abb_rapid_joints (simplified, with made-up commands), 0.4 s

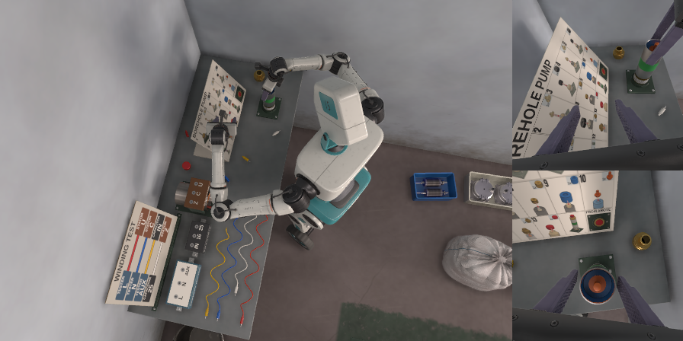R joints 68 29 -58 98 -114 103 44, 517 -126 182, 18 7 -98, 24 -97 -3, 78. L joints 59 46 -47 107 -105 75 -1, 549 130 234, 40 -49 -78, -77 -63 0, 70. Torso joints 397. Base. Camera -99 541 1912, 22 -18 -96, -75 -66 -4
T_ROB_R: MoveAbsJ [68.4,29.5,-58.5,98.0,-114.1,102.7,43.9], v10, fine, tool0;
T_ROB_R: g_MoveTo 78.0;
T_ROB_L: MoveAbsJ [59.1,45.7,-46.8,106.8,-105.3,75.1,-1.0], v10, fine, tool0;
T_ROB_L: g_MoveTo 69.9;
Set_torso [397.1];
Set_base [0.0,0.0,0.0];

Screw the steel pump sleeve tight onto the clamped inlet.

T_ROB_R: MoveAbsJ [76.2,24.8,-64.9,85.5,-105.0,107.4,45.9], v150, fine, tool0;
T_ROB_L: MoveAbsJ [59.1,45.7,-46.8,106.8,-105.2,75.1,-1.1], v10, fine, tool0;
Set_base [-0.1,0.0,0.0];
